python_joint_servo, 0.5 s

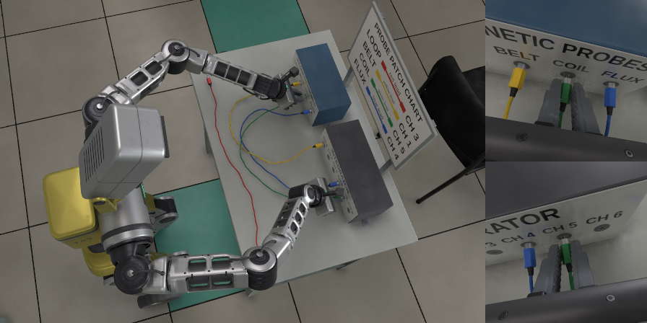R joints 94 17 -123 68 -125 42 81, 679 -128 66, 71 -3 -71, -4 -100 0, 14. L joints 79 38 -95 68 -128 40 49, 688 254 66, 71 -2 -70, -2 -100 0, 14. Torso joints 426. Base. Camera 209 -397 1444, 15 32 -94, 95 -30 5
right.servo_j([1.642, 0.298, -2.140, 1.185, -2.174, 0.731, 1.414])
right.gripper.move(0.014)
left.servo_j([1.379, 0.655, -1.652, 1.191, -2.229, 0.700, 0.859])
left.gripper.move(0.014)
torso.move(0.426)
base.move(0.000, 0.000, 0.000)

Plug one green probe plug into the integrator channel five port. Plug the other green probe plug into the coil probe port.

right.servo_j([1.630, 0.283, -2.134, 1.133, -2.157, 0.709, 1.379])
right.gripper.move(0.000)
left.servo_j([1.382, 0.627, -1.655, 1.138, -2.209, 0.680, 0.834])
left.gripper.move(0.000)
